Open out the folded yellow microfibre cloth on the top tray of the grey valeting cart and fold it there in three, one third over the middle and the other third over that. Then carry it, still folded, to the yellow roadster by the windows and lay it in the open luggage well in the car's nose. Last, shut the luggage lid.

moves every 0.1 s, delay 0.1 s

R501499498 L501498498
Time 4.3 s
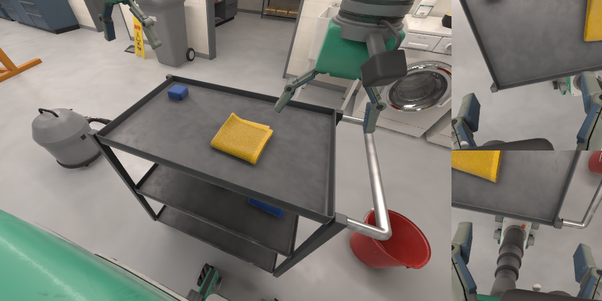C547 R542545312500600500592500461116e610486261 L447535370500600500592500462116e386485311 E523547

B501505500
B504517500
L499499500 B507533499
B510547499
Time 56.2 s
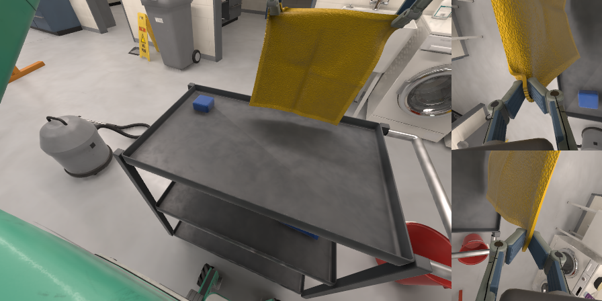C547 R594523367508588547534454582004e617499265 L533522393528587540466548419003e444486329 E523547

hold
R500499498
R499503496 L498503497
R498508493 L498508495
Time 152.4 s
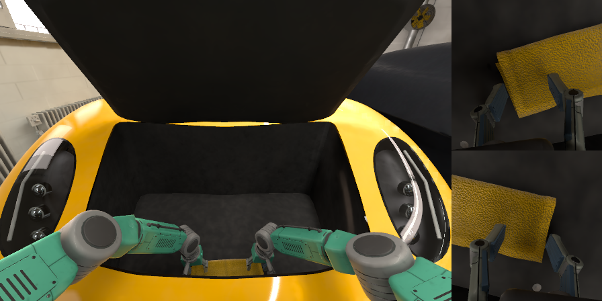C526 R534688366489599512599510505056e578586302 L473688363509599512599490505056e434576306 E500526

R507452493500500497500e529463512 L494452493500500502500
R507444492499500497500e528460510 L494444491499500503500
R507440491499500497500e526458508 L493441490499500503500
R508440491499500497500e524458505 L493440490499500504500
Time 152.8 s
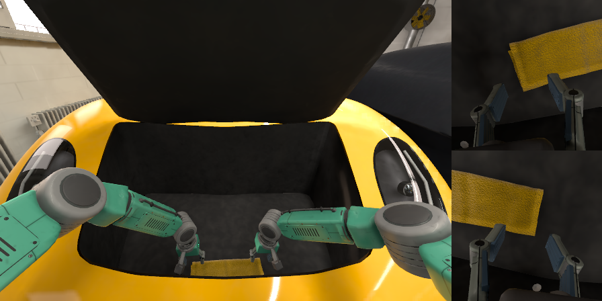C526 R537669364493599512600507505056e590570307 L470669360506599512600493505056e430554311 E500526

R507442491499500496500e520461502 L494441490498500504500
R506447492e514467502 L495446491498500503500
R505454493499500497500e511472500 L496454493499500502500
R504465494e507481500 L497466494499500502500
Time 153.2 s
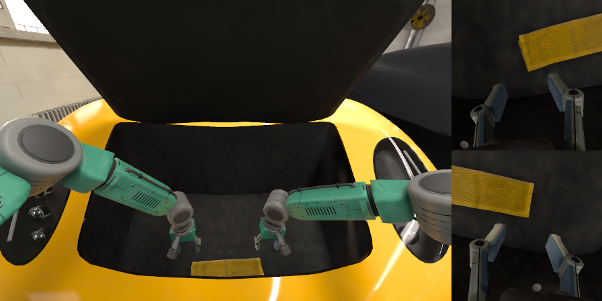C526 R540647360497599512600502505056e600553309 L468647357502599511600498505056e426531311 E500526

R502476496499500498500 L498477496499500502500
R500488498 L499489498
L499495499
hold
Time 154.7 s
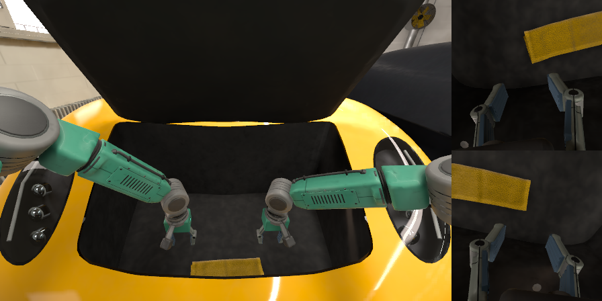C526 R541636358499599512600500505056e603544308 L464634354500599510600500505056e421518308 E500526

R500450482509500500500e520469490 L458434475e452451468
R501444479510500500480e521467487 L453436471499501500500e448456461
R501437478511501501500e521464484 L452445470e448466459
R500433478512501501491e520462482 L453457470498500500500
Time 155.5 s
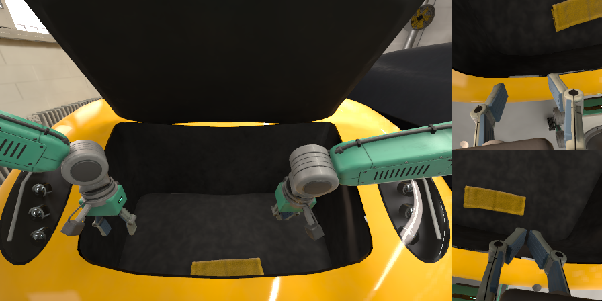C526 R542590343498591541600501504000e620515296 L430597332500600509600499504056e384490279 E500526

R500440489511501500500e506473482 L442492460497500500500
R499441491511501500500e504474483 L441492459497500501500
R499443493511500500500e503476483 L441493458497500501500
R499445494511500500500e502477483 L446493460497500501500
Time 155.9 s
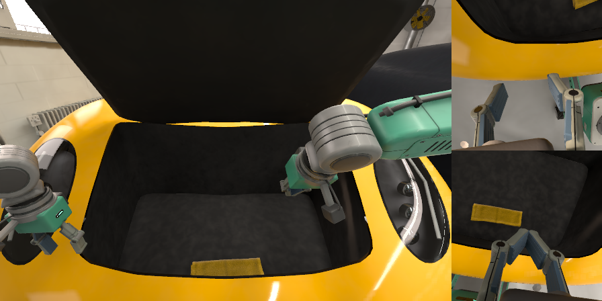C526 R542565338498583555600500503000e623503288 L407594317501600505600499504056e364493257 E500526

R500459495509500500500e501484487 L461495471
R500474496505500500500e500491493 L478498482497501501500e499494482
R502483499503500500500 L488499488497501501500e531456505
R502484499503500500500 L488496491499500501500e550439513
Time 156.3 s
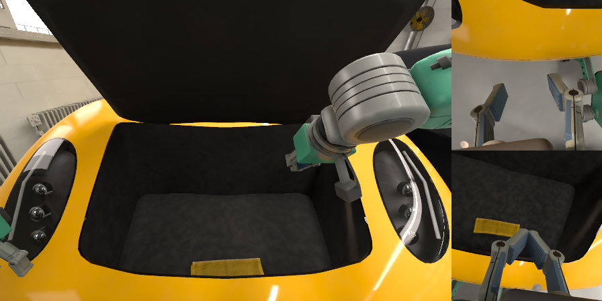C526 R541548336498576565600500504000e625496283 L391593305502600503600498503056e355497239 E500526

R502484498504500500500 L486494492500499502500e538457506
R500484497504500500500 L486496491e519480500
R498483497503500500500 L486498490e516485501
R498472497505500500500 L482498486499500500500e525479504
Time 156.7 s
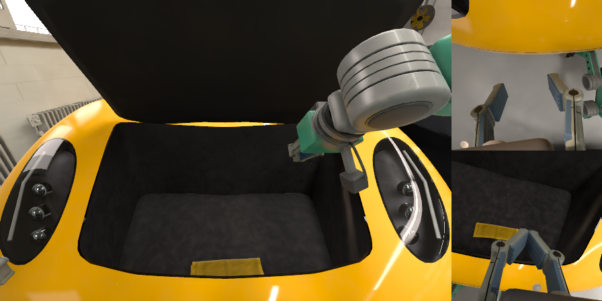C526 R541542336498573569600500504000e625494280 L385592301500600501600500503056e368480240 E500526

R500456496509500501500 L475497481e531476504
R499443495511500501500 L474495481e526481503
R499439495511500500500 L481495485e516489502
R498440496510500500500 L490498492499500500500e508495503
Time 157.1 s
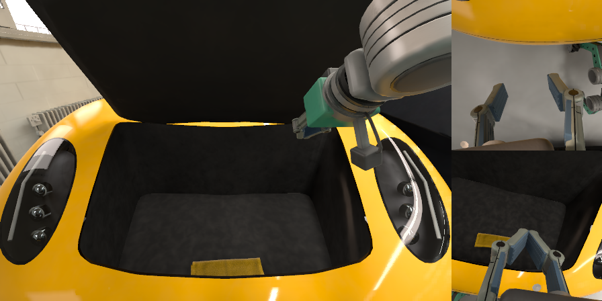C526 R541526335497565576600500504000e625488275 L376591295500600501600500503056e379471241 E500526

R498441497509500500500 L496499496e503499504
R498438499508500500500 Le501500503
R497434500508500501500 L501498499500500501500
R496430501508500501500e486483489
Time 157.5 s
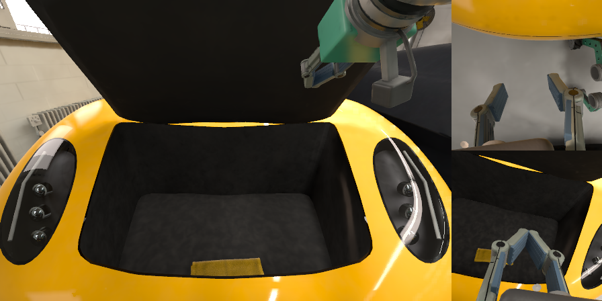C526 R539501334497555584600500504000e623481269 L373591292501600500600499504056e381470241 E500526

R496425502507500500500e482482491
R496423504507500500500e478481493
R495424505507500500500e474481494
R495430506506500500500e472483495
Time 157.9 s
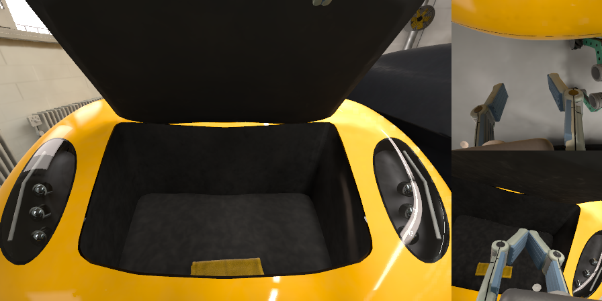C526 R537472335497547588600500504000e616474264 L373591292500600500600500504056e382469242 E500526

R495438508505500500500e471486497
R496451509505500500500e475489500
R498466511e480493503
R499483522e483499510
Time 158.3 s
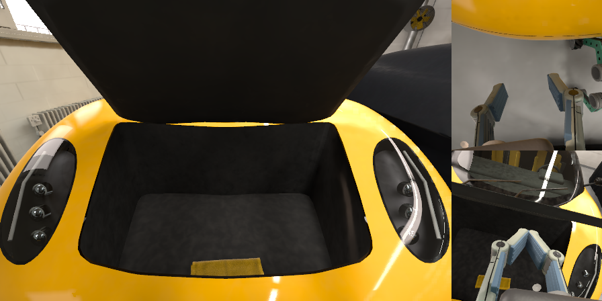C526 R535446338497541591600500504000e605467263 L374591293500600500600500504056e382469242 E500526

R499497539e481505519
R499507559499501500500e476510528
R499511574498500501500e467514536 L500498500
R499511571498500501500e463515535
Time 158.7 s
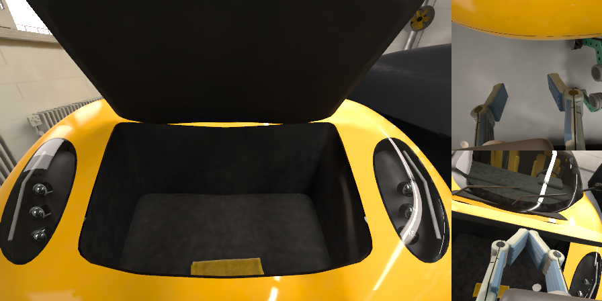C526 R534443354497541591600500503000e597468269 L374591293500600500600500504056e382469242 E500526

R500510558498500500500e464515529
R501505534
R502501514
hold
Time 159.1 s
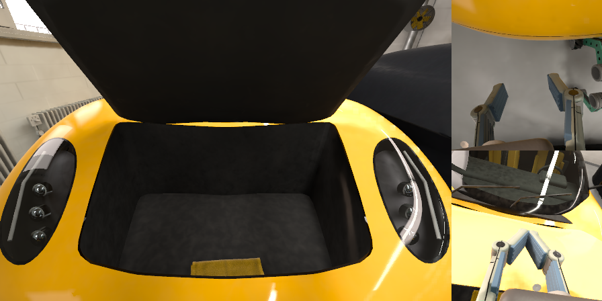C526 R533448377497545589600500504000e583474280 L374591292500600500600500504056e382469241 E500526

hold
hold
hold
L501498499
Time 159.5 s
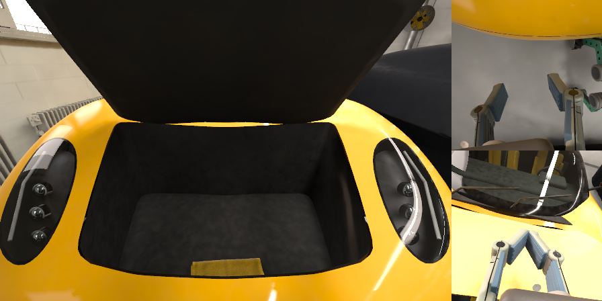C526 R533447378497544590600500504000e583474280 L374591292500600500600500504056e382469241 E500526

R502499498 L502498499
hold
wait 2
R501499497
R502505491499500500500
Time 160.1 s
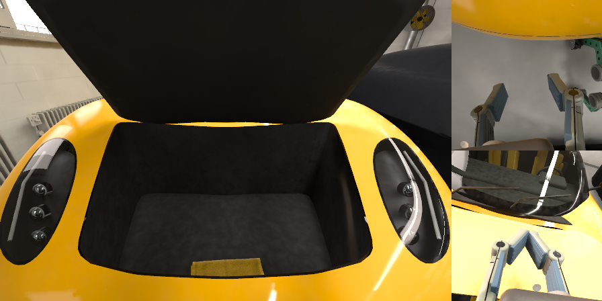C526 R534448378497544590600500504000e584474280 L374591292500600500600500504056e382469241 E500526

R502513483
R502523475498500500500
R503529470497500500500e532503494
R503534468496500500500e531505494
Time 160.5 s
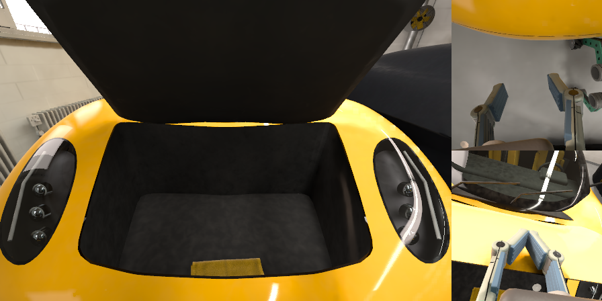C526 R534454371497545589600500503000e592473278 L374591292500600500600500504056e382469241 E500526

R503537466496500500500e529506494
R503541465496500500500e527506494
R503544465495499500500e526507495
R503547466495499500500e524507496
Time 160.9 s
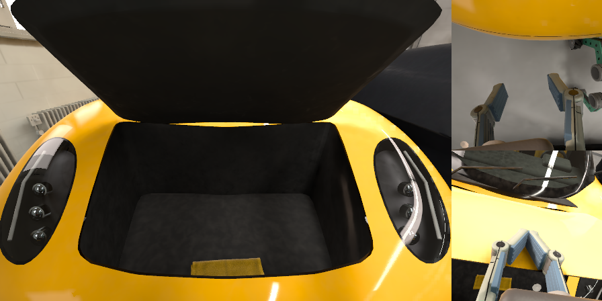C526 R534470358497550587600500503000e604475275 L374591292500600500600500504056e382469241 E500526

R503548468495499500500e520508497
R502550470494500499500e517509499
R503553471494500499500e514510501
R503554473494500499500e513510503
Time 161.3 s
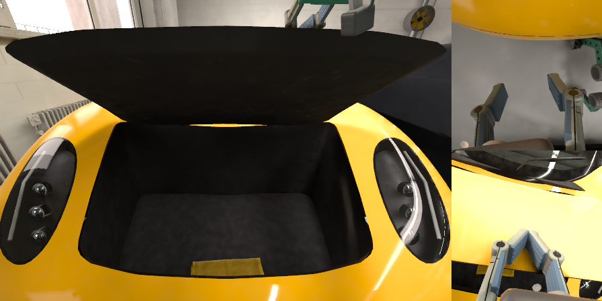C526 R535489347497554584600500503000e614478273 L374591292500600500600500504056e382469241 E500526

R503556474493500499500e511510505
R503557477493500499500e508511507
R503558479493500499500e506512508
R503559482492500499500e503513511
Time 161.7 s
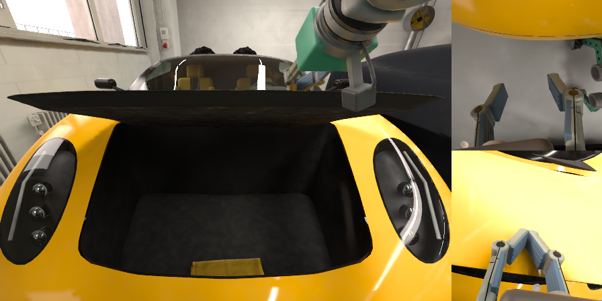C526 R535511337497560580600500504000e619482274 L374591292500600500600500504056e383469242 E500526

R503559484492500499500e501513513
R503560486492500499500e499514516
R503560488492500499500e497515518
R503561491492500499500e495517520
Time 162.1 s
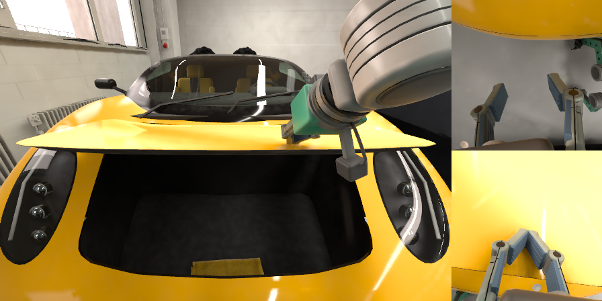C526 R535533331497566575600501504000e621487279 L374591293500600500600500504056e383469242 E500526

R503561493492501499500e494519521
R503561497492501499500e492522523
R503561500493500499500e492525524
R502560502493500500500e492527524
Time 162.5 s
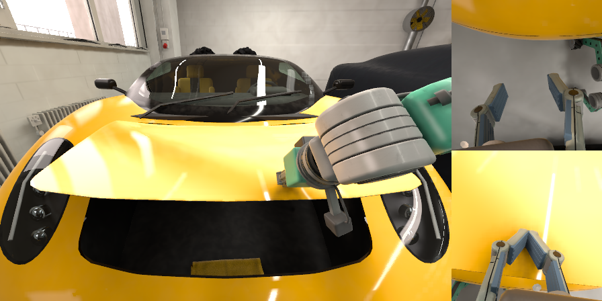C526 R535557329497573568600500503000e619495286 L374591293500600500600500504056e383469242 E500526

R502560503493500500500e491529523
R501558504494500499500e490528522
R501555504494500499500e490530521
R501551505494500499500e491530519
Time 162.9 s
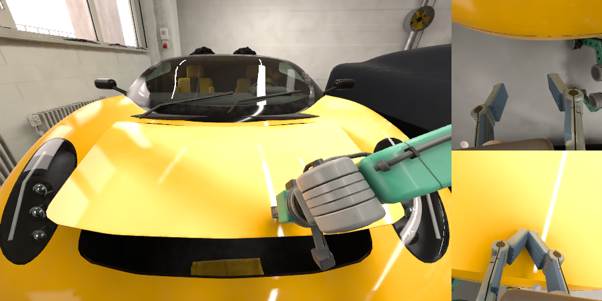C526 R535580329497578562600500504000e616505295 L374591293500600500600500504056e382469242 E500526

R501549505494500500500
R501547506495500500500
R501545507495500500500
R500540508496500499500
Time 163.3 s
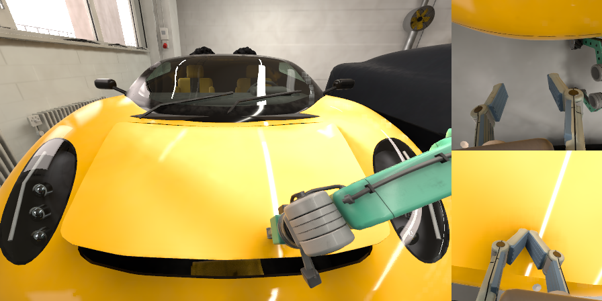C526 R535598331497582557600500504000e613516301 L374591293500600500600500504056e382469242 E500526

R500536508496500499500
R500532507497500500500e495523508
R500529507497500500500e495523507
R500526507497500500500
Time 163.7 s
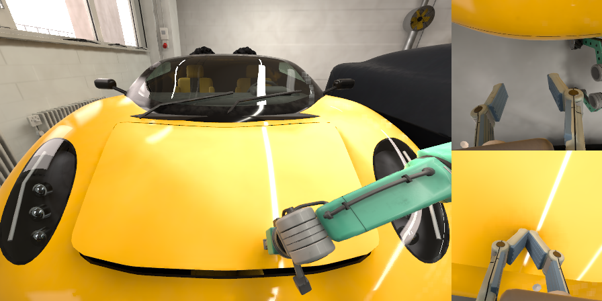C526 R535612334498585553600500504000e611525304 L374591292500600500600500504056e382469242 E500526

R500522507
R500516505499500500500
R501510503
R501504502
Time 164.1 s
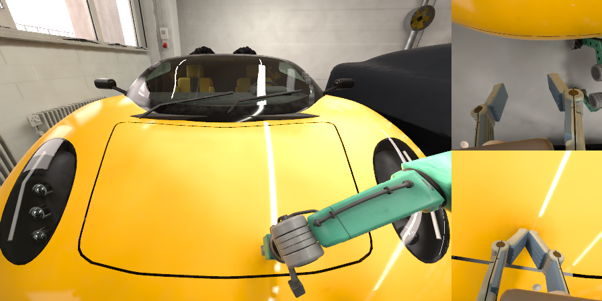C526 R535621336498586550600500504000e609531306 L374591292500600500600500504056e382469242 E500526

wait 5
R500499500
hold
hold
hold
R504493497499500500519 L501498499500500500512
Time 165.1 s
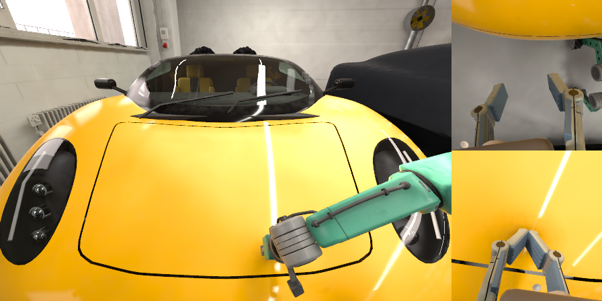C526 R535622337498586550600500504000e609532306 L374591292500600500600500504056e382469242 E500526

R508486495498500500539 L501498499500500500524
R515476491497500501500
R521469488496500500540 L500498499500500500536
R526461485495500500540e532475477
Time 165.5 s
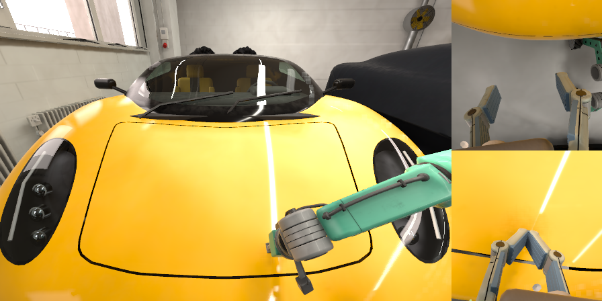C526 R539616334498588547600500504007e613528304 L374591292500600500600500504086e382469241 E500526

R529457484495500500540 L501498499500500500512
R531455483494501500537 L501498499
R530455483494500499540 L501498500500500500512
R527458484494500499520e529481468
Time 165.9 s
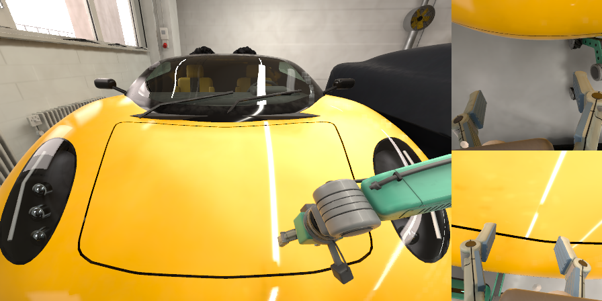C526 R551598328498591541600501503084e626516293 L374591292500600499600500504108e382469241 E500526

R524464486495500499523
R519473490496500500500
R512482493497500500500 L500498499
R506491496
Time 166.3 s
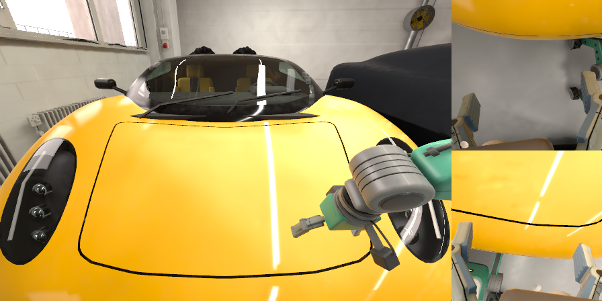C526 R559585323498594535600501504116e637510281 L374591292501600499600499504116e381470241 E500526

R503496498
hold
hold
hold
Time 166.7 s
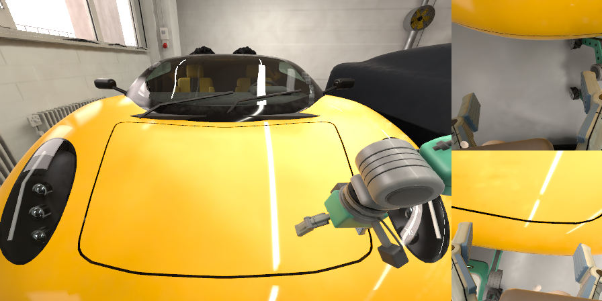C526 R560584323498594534600500504116e638510279 L374591292501600499600499504116e381469241 E500526

hold
hold
hold
hold
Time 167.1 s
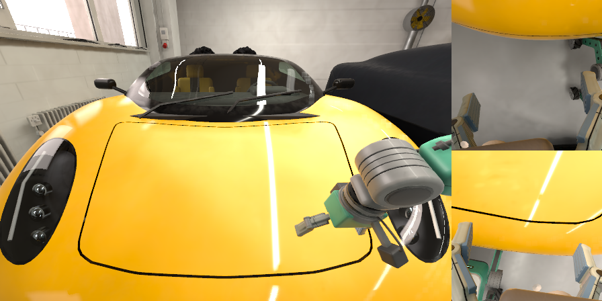C526 R560584323498594534600500504116e638509279 L374591292501600499600499504116e381469241 E500526

hold
hold
hold
hold
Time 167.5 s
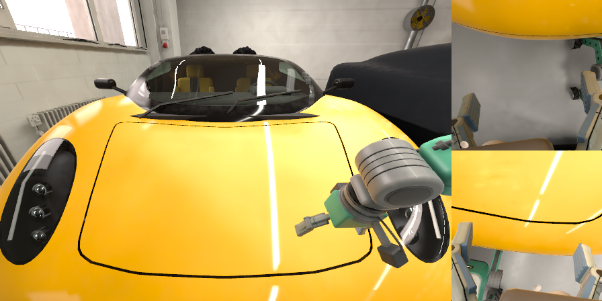C526 R560584323498594534600500504116e638509279 L374591292501600499600499504116e381469241 E500526

done
